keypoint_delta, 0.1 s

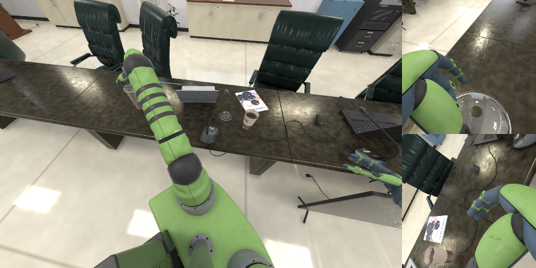R 557 470 194, -55 31 78, 82 40 42, 118, tips 15 -28 141, 23 110 144, 6 110 144. L -526 610 860, -21 86 46, 91 0 41, 85, tips 16 27 141, 15 -111 144, 7 -34 81. Camera 1595, 0 83 56, 100 0 0

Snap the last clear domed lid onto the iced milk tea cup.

R500500500500500500500500500 L530477487506499500497499499t500500500i500500500m500500500
